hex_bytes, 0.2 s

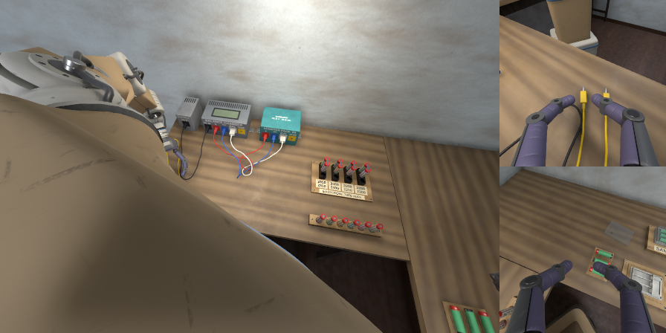R 558 494 -48, 63 77 10, 16 0 -99, 31, tips 0 -24 146, 0 24 146. L -280 647 340, 34 64 -69, -90 0 -44, 25, tips 0 22 146, 0 -20 146. Base. Head 45 60. Camera 1512, 0 86 50, 100 0 0

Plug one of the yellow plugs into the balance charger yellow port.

800800800800800800C038008008008008008007798098D87FB8077FACFC8007E67FD8008187FA800800800800800
